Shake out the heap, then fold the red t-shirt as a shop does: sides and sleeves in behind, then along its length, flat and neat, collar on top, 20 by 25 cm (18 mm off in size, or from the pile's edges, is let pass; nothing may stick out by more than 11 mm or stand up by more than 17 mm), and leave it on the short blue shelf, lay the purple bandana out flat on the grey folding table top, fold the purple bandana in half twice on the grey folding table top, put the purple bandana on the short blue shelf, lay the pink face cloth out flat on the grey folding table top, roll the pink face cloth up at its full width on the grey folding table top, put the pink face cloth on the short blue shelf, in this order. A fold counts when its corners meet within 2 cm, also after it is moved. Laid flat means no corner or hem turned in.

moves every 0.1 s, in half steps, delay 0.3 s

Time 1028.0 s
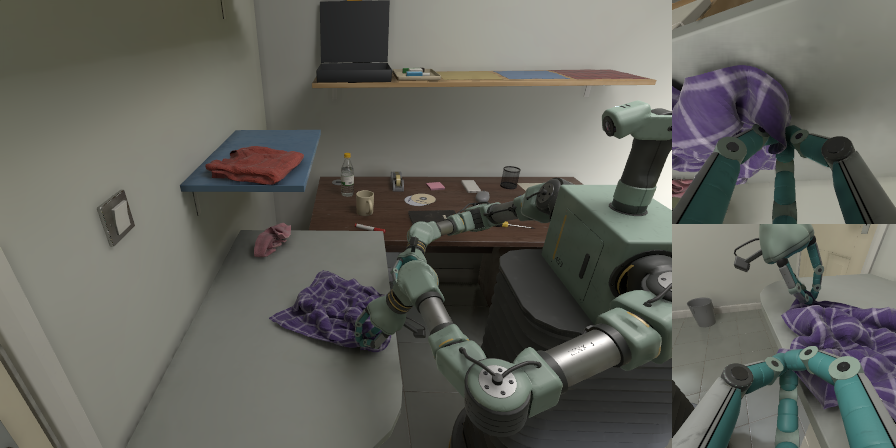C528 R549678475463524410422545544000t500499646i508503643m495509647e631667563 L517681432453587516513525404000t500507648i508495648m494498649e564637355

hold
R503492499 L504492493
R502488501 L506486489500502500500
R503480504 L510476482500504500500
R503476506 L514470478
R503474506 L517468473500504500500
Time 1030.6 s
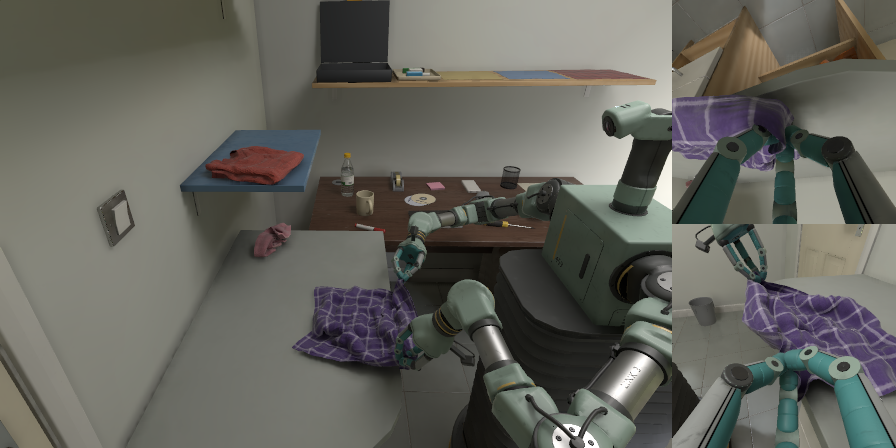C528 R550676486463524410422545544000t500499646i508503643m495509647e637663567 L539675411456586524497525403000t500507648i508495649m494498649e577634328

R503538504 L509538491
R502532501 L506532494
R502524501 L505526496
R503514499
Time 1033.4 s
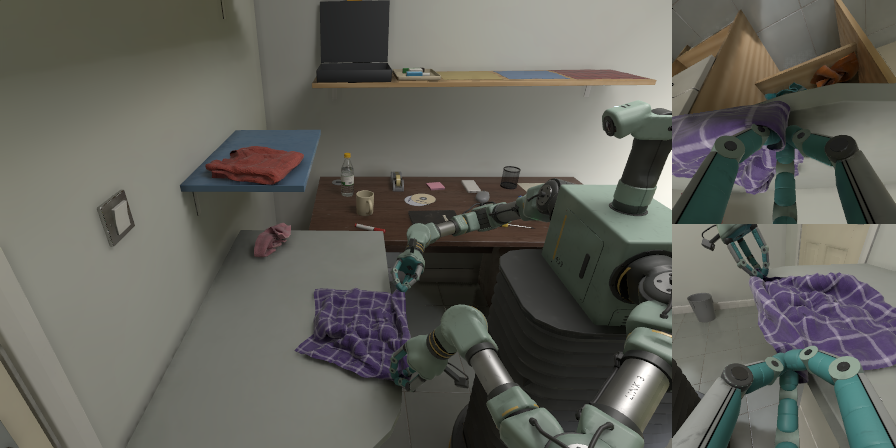C528 R551687487463524410422545544000t500499646i508503643m495509647e639668564 L536686407456587525495525403003t500510646i509495647m493498647e581640325

hold
Lm499500500
hold
L501496498
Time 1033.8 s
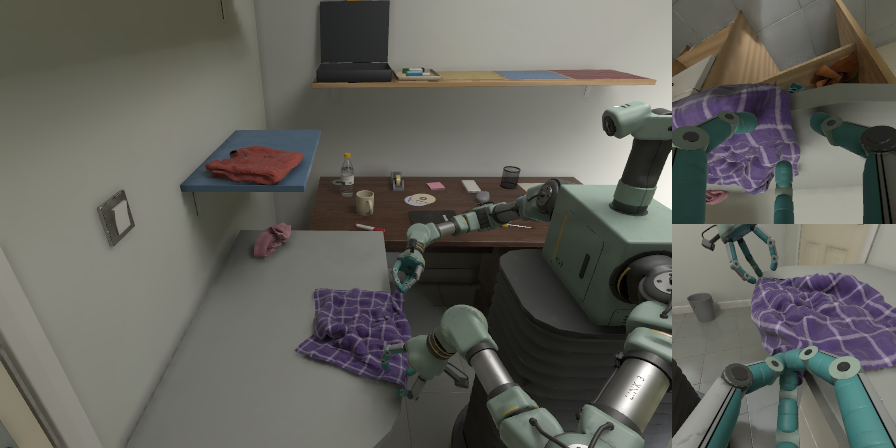C528 R551687487463524410422545544000t500499646i508503643m495509647e639668564 L536686407456587525495525403058t500537647i532481646m468482646e581640325

hold
hold
L501496498
hold
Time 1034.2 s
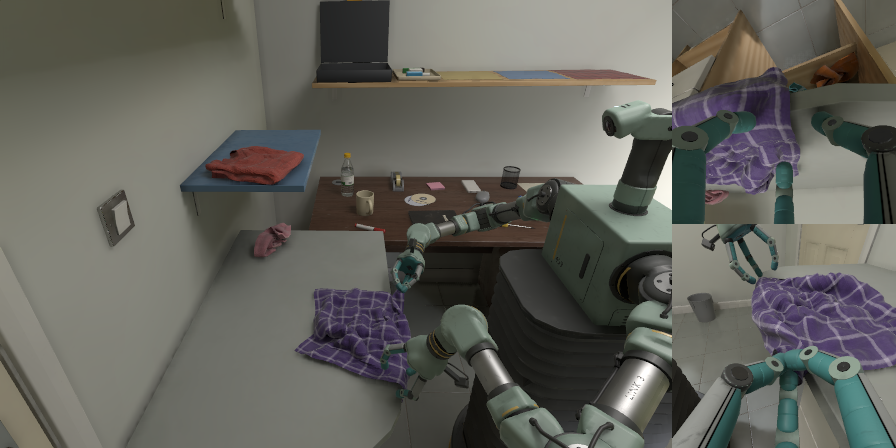C528 R551687487463524410422545544000t500499646i508503643m495509647e639668564 L536686407457587525495525403059t500537647i533481646m467482646e581640325

hold
L503496499
hold
L504496497
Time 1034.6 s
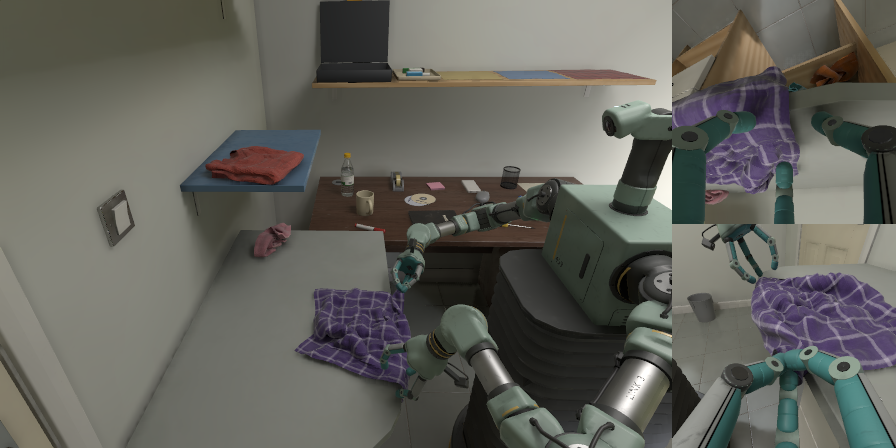C528 R551687487463524410422545544000t500499646i508503643m495509647e639668564 L535686407456587525495525403059t500537647i533481646m467482646e581640325

L502496496
hold
hold
hold
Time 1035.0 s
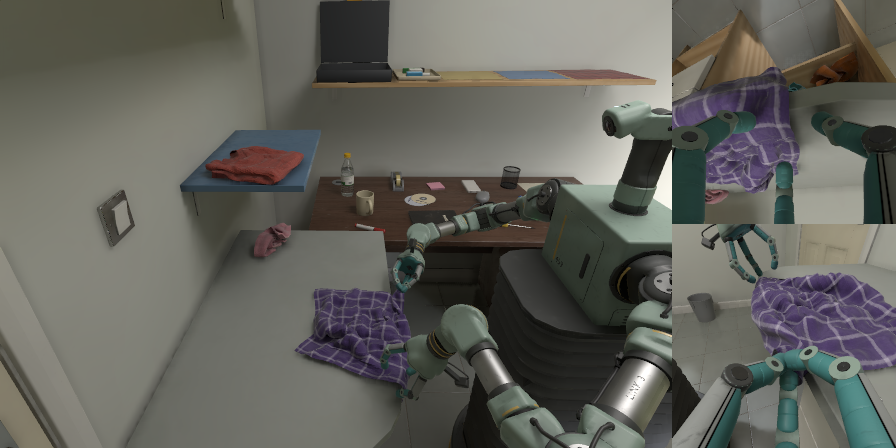C528 R551687487463524410422545544000t500499646i508503643m495509647e639668564 L536686407456587525495525403059t500537647i533481646m467482646e581640325

L503490499
L503480499
L502466496500498500500
L504458493
L505452491
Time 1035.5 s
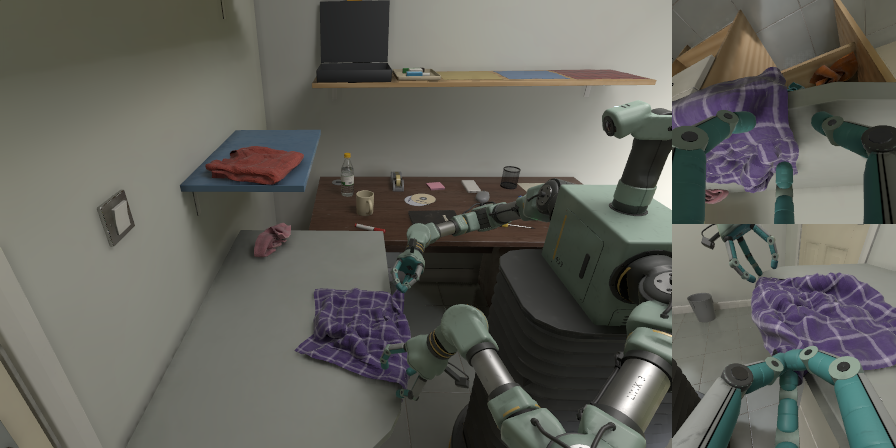C528 R551687487463524410422545544000t500499646i508503643m495509647e639668564 L536685407456587525495525403059t500537647i533481646m467482646e581640325

L507452488
L508452486
L508454481e504464484
L511456479e508464481
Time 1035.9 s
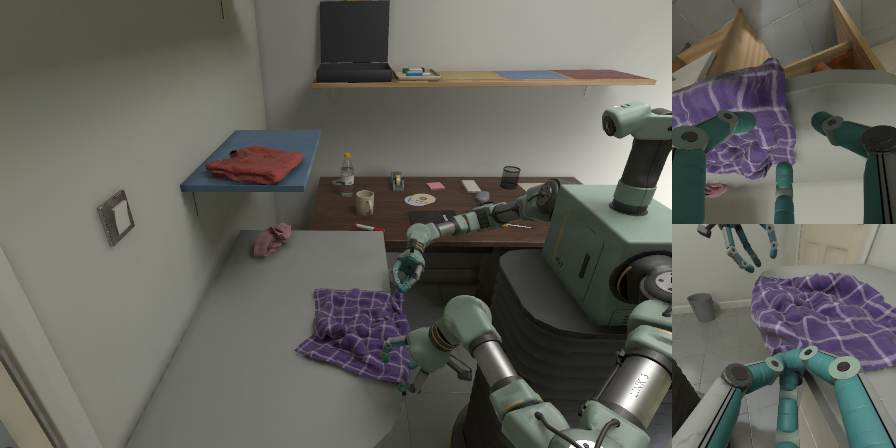C528 R551687487463524410422545544000t500499646i508503643m495509647e639668564 L536679406456587524496525403059t500537647i533481646m467482646e581636324

L511458476e511468481
L510462478e511478483
L508472481e509486487
L506482489e505496496
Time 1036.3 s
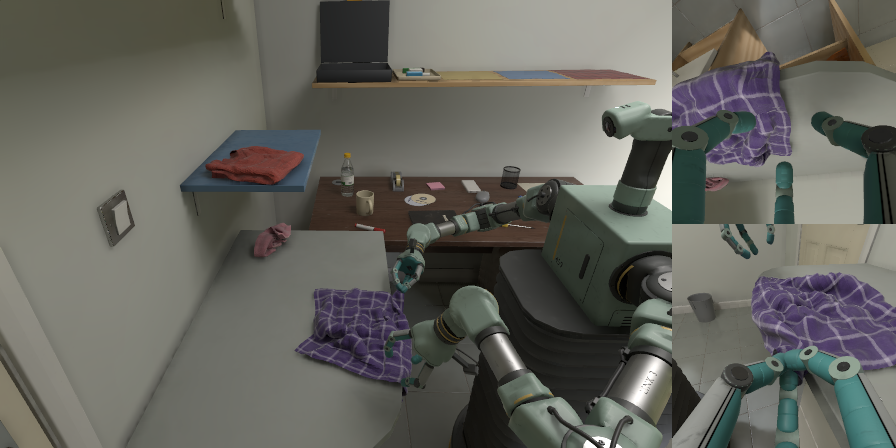C528 R551687487463524410422545544000t500499646i508503643m495509647e639668564 L537672403456587524496525403059t500537647i533481646m467482646e581631322

L506492494e502500501
hold
hold
hold
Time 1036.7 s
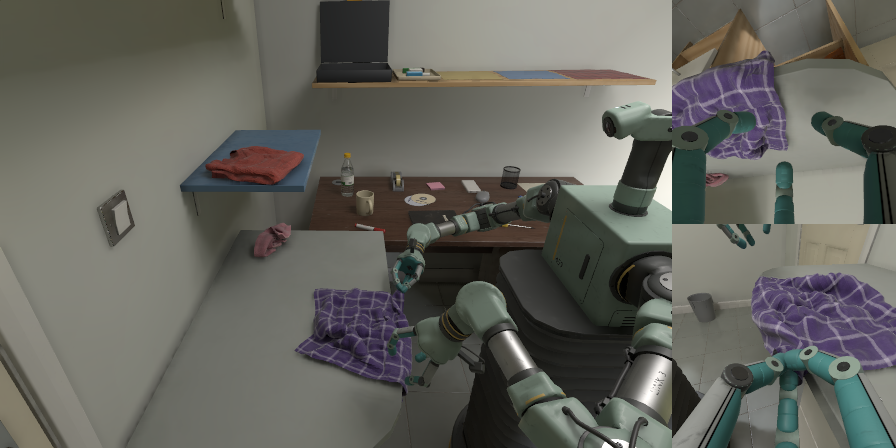C528 R551687487463524410422545544000t500499646i508503643m495509647e639668564 L538667400456587524496525403059t500537647i533481646m467482646e583628319

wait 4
L504496497498508504500t500504499i503498500m497498500
L506496494498516508500
L510496490497526514500t500503500
L514496487498534517500
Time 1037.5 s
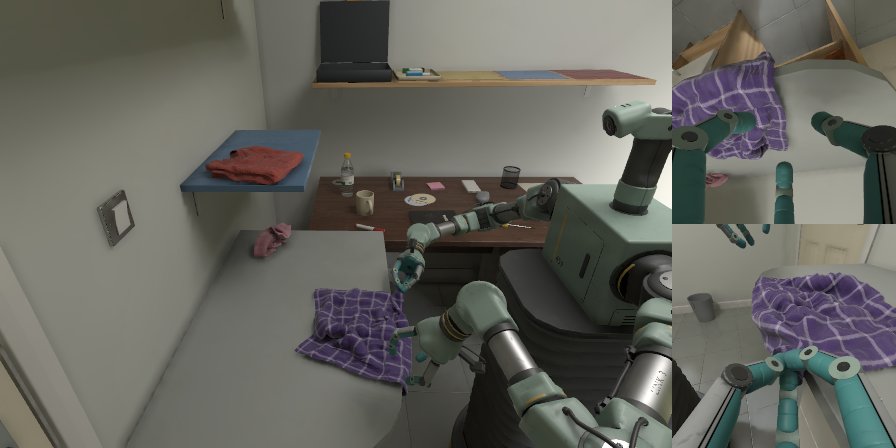C528 R551687487463524410422545544000t500499646i508503643m495509647e639668564 L538667400456587524496525403059t500537647i533481646m467482646e583628319

L516494484497540519500
L516496484494544519500
L513496484494544519500
L515496485496544520500
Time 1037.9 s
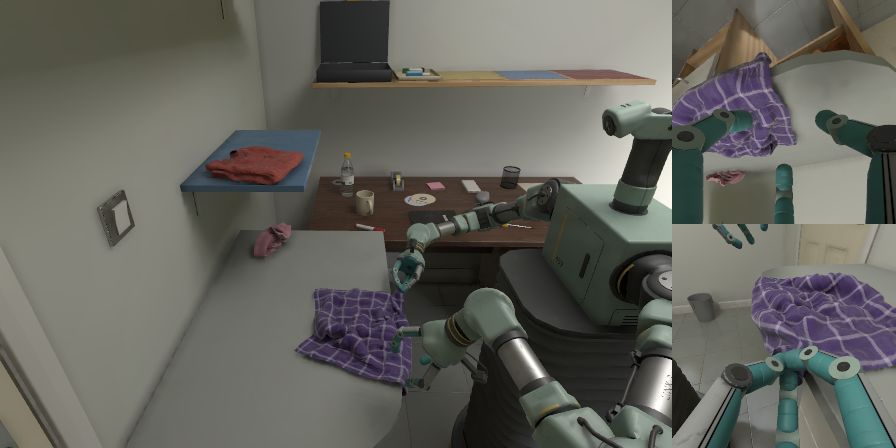C528 R551687487463524410422545544000t500499646i508503643m495509647e639668564 L539667399454584530480523405066t500541647i535479646m464480646e587628316

L512496486496542520500
L513496484496542520500
L512498486496542520500
L514498487496544520500
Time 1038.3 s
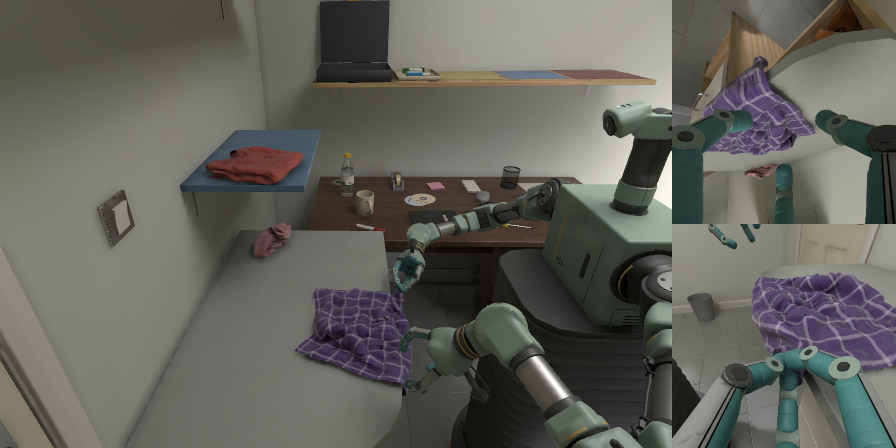C528 R551687487463524410422545544000t500499646i508503643m495509647e639668564 L542666396453579539454516413066t500541647i536479646m464480646e594629310

L513498489496544520500
L511498488496542520500
L511496488497542519500
L511498488495542518500
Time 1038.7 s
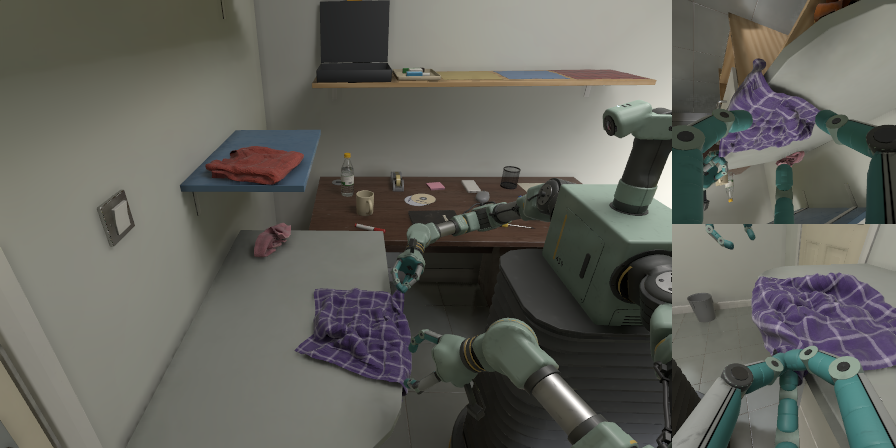C528 R551687487463524410422545544000t500499646i508503643m495509647e639668564 L544666394455575549432507427066t500541647i536479646m464480646e602628305

L511498488494544519500
L512498491495542522500
L512500491496538528500
L512500491496534532500
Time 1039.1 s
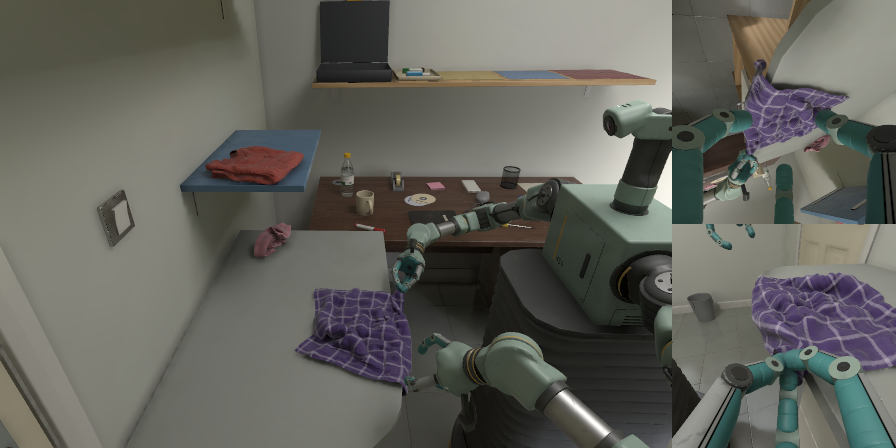C528 R551687487463524410422545544000t500499646i508503643m495509647e638668564 L545666393460572557416497446066t500541647i536479646m464480646e608627301

L513504489497530535500
L515506490498530538500
L515508490500528538500
L515510490500528538500
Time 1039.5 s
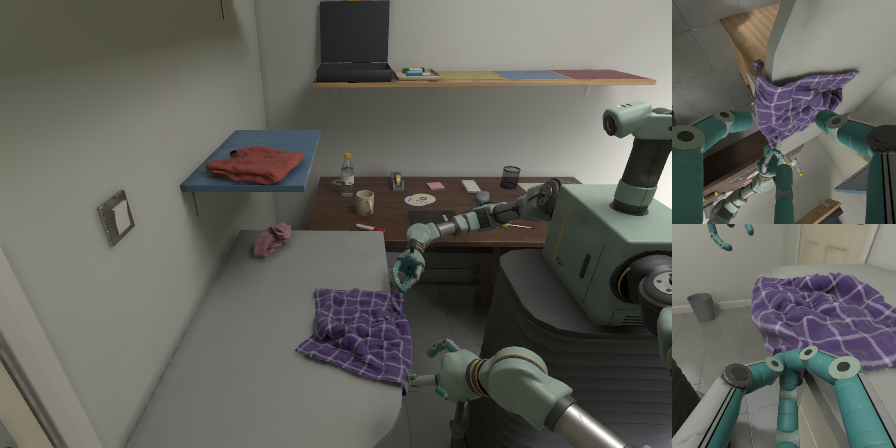C528 R551687487463524410422545544000t500499646i508503643m495509647e638668564 L547666391463567564408481466066t500541647i536479646m464480646e613626299

L515512490500528538500
L514514492498530538500
L512514491498530538500
L512514491498526538500
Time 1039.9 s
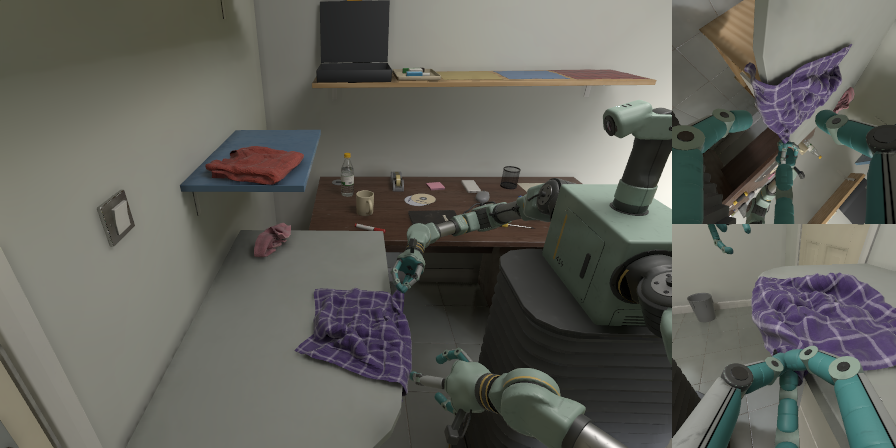C528 R551687487463524410422545544000t500499646i508503643m495509647e638668564 L549667390460560569409463479066t500541647i536479646m464480646e619626297

L508510493499518527500
hold
hold
hold
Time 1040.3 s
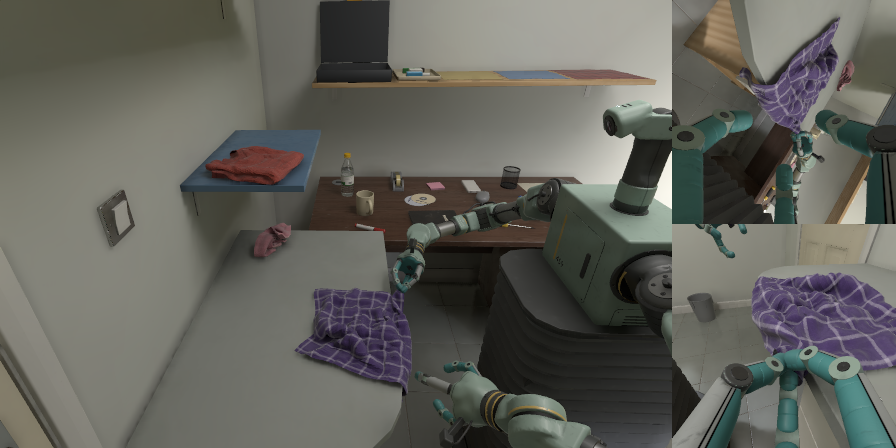C528 R551687487463524410422545544000t500499646i508503643m495509647e638668564 L551670388460552576417444494066t500541647i536479646m464480646e623626295

L502498501
hold
L504502500501506507500
L506508497498514520500
L508514493499522531500
